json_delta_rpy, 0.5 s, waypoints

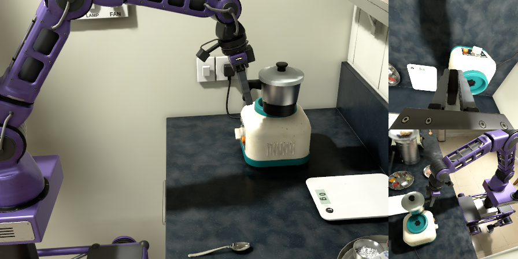R 608 142 223, 24 0 -97, -4 100 -1, 18. Camera 435 -931 727, 3 88 -48, 100 -5 -4

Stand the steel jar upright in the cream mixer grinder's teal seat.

{"arm": {"position": {"x": 5.6, "y": 70.3, "z": 0.2}, "rotation": {"roll": 0.2, "pitch": -0.7, "yaw": 0.1}, "grip": 0.00}}
